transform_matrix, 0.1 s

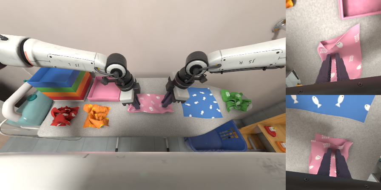R 398 -116 900, 0 21 -98, -100 -1 0, 14. L 386 28 899, 0 -21 -98, 100 -1 0, 13. Base. Head 0 55. Camera 142 0 1344, 57 0 -82, 0 -100 0
right matrix: 0.006 -1.000 0.000 0.398 -0.978 -0.006 0.207 -0.116 -0.207 -0.001 -0.978 0.900; gripper: 0.014
left matrix: 0.009 1.000 -0.004 0.386 0.978 -0.010 -0.208 0.028 -0.208 -0.002 -0.978 0.899; gripper: 0.013
base: 0.000 0.000 0.000
head: 0.001 0.959

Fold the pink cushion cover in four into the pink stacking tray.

right matrix: 0.006 -1.000 0.000 0.398 -0.978 -0.006 0.207 -0.116 -0.207 -0.002 -0.978 0.899
left matrix: 0.009 1.000 -0.004 0.386 0.978 -0.010 -0.208 0.028 -0.208 -0.002 -0.978 0.897
head: -0.001 0.958
